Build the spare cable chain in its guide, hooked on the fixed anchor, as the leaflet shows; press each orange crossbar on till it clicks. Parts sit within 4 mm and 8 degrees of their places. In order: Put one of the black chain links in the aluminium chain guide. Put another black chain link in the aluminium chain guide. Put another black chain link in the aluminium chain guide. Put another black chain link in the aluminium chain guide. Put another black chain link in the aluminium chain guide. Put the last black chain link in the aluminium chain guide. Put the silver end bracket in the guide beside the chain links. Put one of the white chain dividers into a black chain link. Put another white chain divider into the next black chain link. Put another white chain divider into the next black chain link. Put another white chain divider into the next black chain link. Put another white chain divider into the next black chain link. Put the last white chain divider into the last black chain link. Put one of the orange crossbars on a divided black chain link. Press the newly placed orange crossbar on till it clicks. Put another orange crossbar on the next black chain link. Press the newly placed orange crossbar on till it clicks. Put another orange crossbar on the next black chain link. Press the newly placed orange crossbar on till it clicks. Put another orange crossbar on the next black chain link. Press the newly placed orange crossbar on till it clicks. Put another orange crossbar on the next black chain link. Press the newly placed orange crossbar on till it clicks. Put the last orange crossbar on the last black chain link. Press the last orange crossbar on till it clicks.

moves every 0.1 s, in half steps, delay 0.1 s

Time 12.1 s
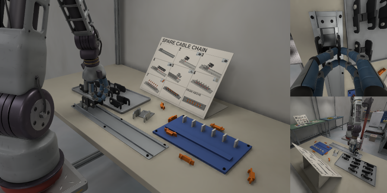C524 R451607481509599509573487567002t518493646i518510647m482507646r482494645e432471416

R500512500
R500512500
R500512500
R500512500
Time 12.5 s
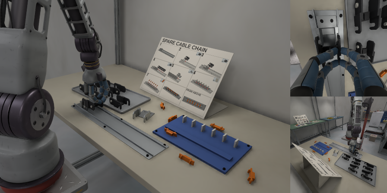C524 R451610481509599509573487567002t518493646i518510647m482507646r482494645e432471418

R500512500
R500512500
R500512500
R500512500
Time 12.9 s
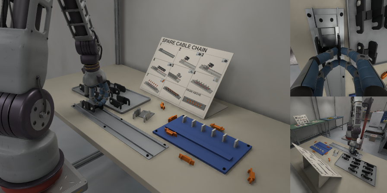C524 R451612481509599509573487567002t518493646i518510647m482507646r482494645e433472420

R500512500
R498512500
R498512500
R500510500
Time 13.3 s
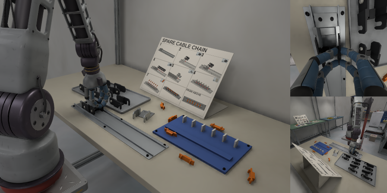C524 R451615480509599509573487567002t518493646i518510647m482507646r482494645e433473423

hold
R500506502
R500500502
hold
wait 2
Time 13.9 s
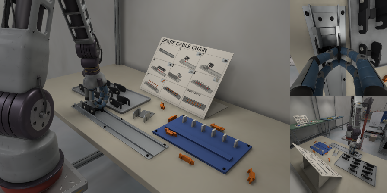C524 R451615480509599509573487567002t518493646i518510647m482507646r482494645e433474423

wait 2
Rt500516492i500472484m500474484r500522488
R498500502t500503499i500495498m500495498r500504499
Rt500499500i500501500m500501500r500499500
hold
R500502502t500499500
Ri500500499m500500499r500499500
Rt500496500i500503500m500503500r500496500
Rt500492500i500506499m500508500r500491500
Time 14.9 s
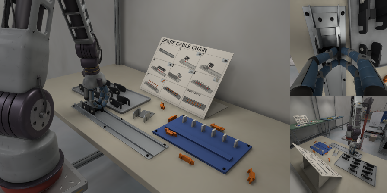C524 R451615481509599509573487567007t518490646i518513647m482510647r482491646e433474423

Rt500492500m500508500r500491500
Rt500496500i500502500m500505500r500494501
Rr500498501
Ri500499500
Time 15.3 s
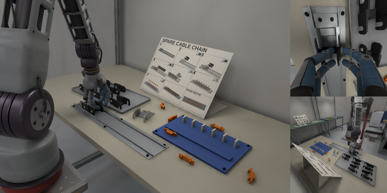C524 R451615481509599509573487567020t518482646i518518647m482517647r482484646e433474423

R500496500
R500482500r500499500
R501468508500498500500
R504458525498496502500
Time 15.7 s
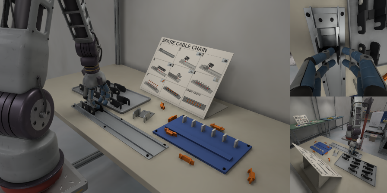C524 R451613481509599509573487567018t518483646i518517647m482517647r482483647e433473422

R509460548t500497500i500503500m500503500r500497500
R515472575495494503500t500494500i500507500m500506500r500494500
R518488594495492503500t500491500i500510500m500509500r500490500
R519496604493490505500t500489500i500511500m500511500r500489500
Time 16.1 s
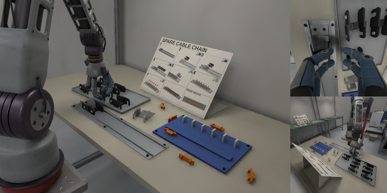C524 R453606493507599507571490570026t518479647i518521647m482521647r482480647e433473423

R518496606495490505500t500489500i500512500m500512500r500488500
R520498606495490505500t500489500i500512500m500512500r500488500
R521498604495492503500t500489500i500512500m500512500r500488500
R521498604495492503500t500492500i500509500m500509500r500491500
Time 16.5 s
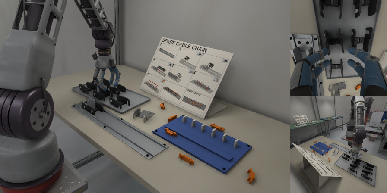C524 R457605514503600503566496575053t518465647i518534647m482534647r482466647e437482437

R518502598497492504500
R514512579497492504500
R510520554
R506522529500498502500
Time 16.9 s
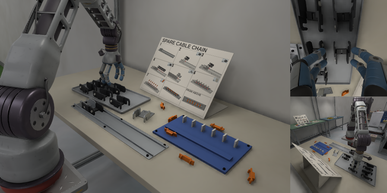C524 R460607533500600500562500579066t518459647i518541647m482541647r482459647e440495451

R500518510
R500510502
hold
hold
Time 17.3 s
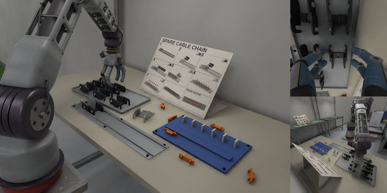C524 R461610535500600500562500579066t518459647i518541647m482541647r482459647e441499455

hold
hold
R500500498
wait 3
R500506500
R500514500
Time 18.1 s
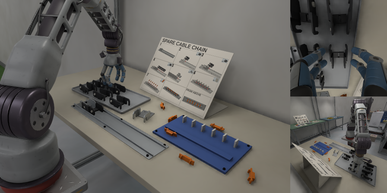C524 R461610535500600500562500579066t518459647i518541647m482541647r482459647e441498455

R500522500
R500522500
R500520500
R500518500t500502500i500498500m500498500r500502500
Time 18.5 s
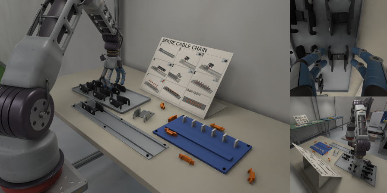C524 R461614535500600500562500579066t518459647i518541647m482541647r482459647e442500456

R500512500t500505500i500495500m500495500r500505500
R500506500
R500502500t500505500i500495500m500495500r500505500
Rt500505500i500495500m500495500r500505500
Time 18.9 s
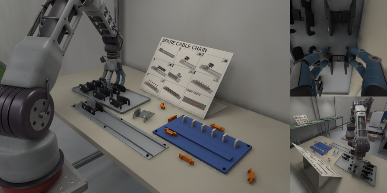C524 R461616535500600500562500579058t518463647i518537647m482537647r482463647e442501457

Rt500505500i500495500m500495500r500505500
Rt500505499i500492499m500492499r500508499
Rt500516496i500475494m500476494r500524494
Rt500527491i500461486m500462486r500538486
R500498500i500463486
R500486500t500523493i500467488m500467488r500533488
R500470498t500520494i500470490m500470490r500530490
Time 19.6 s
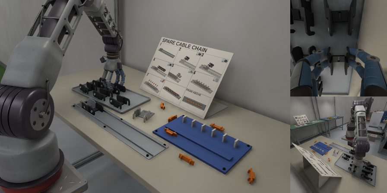C524 R461616535500600500562500579050t518468646i518533647m482533646r482467646e442501457

R498452488t500519495i500472492m500472492r500528492
R496442471t500518495i500473492m500474492r500526492
R491450438500504500500i500474492
R487468409498506500500t500517496m500475493r500525493
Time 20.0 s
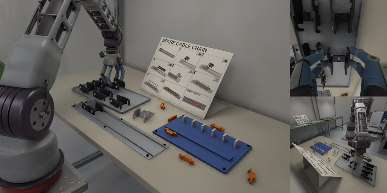C524 R460607532500600500562500579050t518467646i518533646m482533646r482467646e441496452

R483482384498508500500i500475493
R481490374500508500500
R481494370500508500500
R481496370498508500500
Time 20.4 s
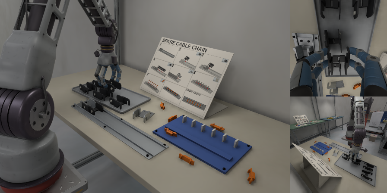C524 R457603510500600500566500576050t518467646i518533646m482533646r482467646e438482436

R481496372498508500500
R480496376498506500500
R485506399500506502500
R489516426
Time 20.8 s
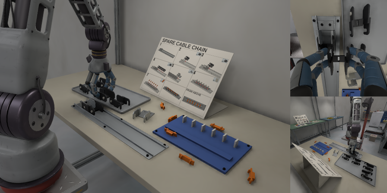C524 R453602483500600500570499572050t518467646i518533646m482533646r482467646e434472418

R494522459498502500500
R497520481
hold
R500504500
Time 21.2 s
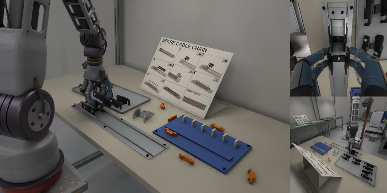C524 R452606473500600500571500571050t518467646i518533646m482533646r482467646e434470414

hold
hold
hold
R498502500
R498506500502502502500
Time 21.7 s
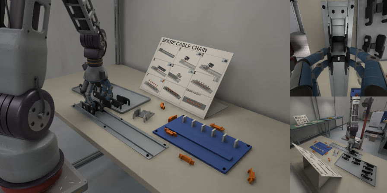C524 R452606472500600500571500571050t518467646i518533646m482533646r482467646e434470414

R498510500
R500512500500500500500
R500512500
R500512500
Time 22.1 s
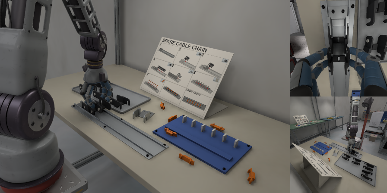C524 R452608473500600500571500570050t518467646i518533646m482533646r482467646e434471415

R500510500
R500512500
R500512500
R500512500
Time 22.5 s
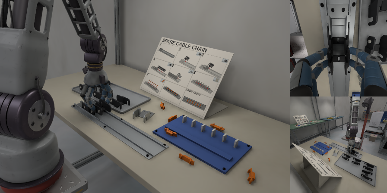C524 R452611473500600500571500570050t518467646i518533646m482533646r482467646e435471417

R500510502
R500512502
R500512500
R500512500
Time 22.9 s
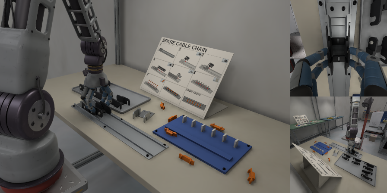C524 R452613473500600500571500570050t518467646i518533646m482533646r482467646e435472420

R500512500
R500510500
R500510500
R500510500
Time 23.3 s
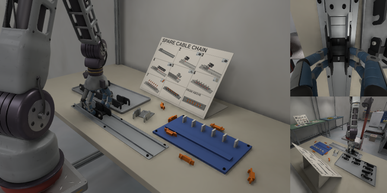C524 R452616473500600500571500570050t518467646i518533646m482533646r482467646e436473422

R500508500
R500500500
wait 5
Rt500513497i500480495m500480495r500520495
Rt500505499i500492499m500492499r500508499
Rt500499500i500500501m500500501r500500501
Ri500501500m500501500r500499500
Rt500499500
Ri500500499m500500499r500500499
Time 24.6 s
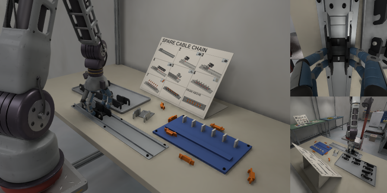C524 R452616473500600500571500570054t518465646i518535647m482535647r482465647e436474422

Rt500498500i500502500m500502500r500498500
Rt500494500i500506500m500506500r500494500
Rt500494500i500506500m500507500r500494500
Rt500496500i500504500m500504500r500496500
R500498500
R500488500
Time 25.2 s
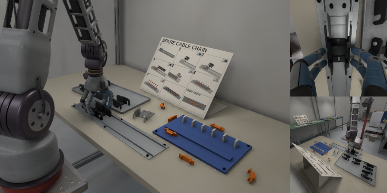C524 R452616473500600500571500570066t518459646i518541647m482541646r482460646e436474422

R500474502
R499458510
R496446524
R492454551500498500500
